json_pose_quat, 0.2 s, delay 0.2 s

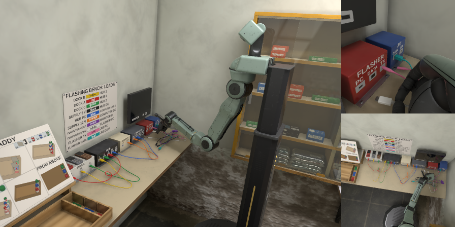R 708 -165 44, 47 12 -88, 30 -95 3, 0, tips 22 47 128, 25 65 131, 8 54 77, -14 51 69. Base. Camera -286 1391 817, 47 -83 -31, -85 -51 7
{"arm": {"position": [0.708, -0.165, 0.044], "rotation": [0.026, -0.957, -0.150, -0.249], "gripper": 0.000, "thumb": [0.022, 0.047, 0.128], "index": [0.025, 0.065, 0.131], "middle": [0.008, 0.054, 0.077], "ring": [-0.014, 0.051, 0.069]}, "base": [0.000, 0.000, 0.000]}

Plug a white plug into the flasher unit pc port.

{"arm": {"position": [0.710, -0.166, 0.039], "rotation": [-0.015, -0.970, -0.030, -0.242], "thumb": [0.023, 0.052, 0.126], "index": [0.026, 0.060, 0.129], "middle": [0.008, 0.054, 0.076], "ring": [-0.014, 0.052, 0.068]}}
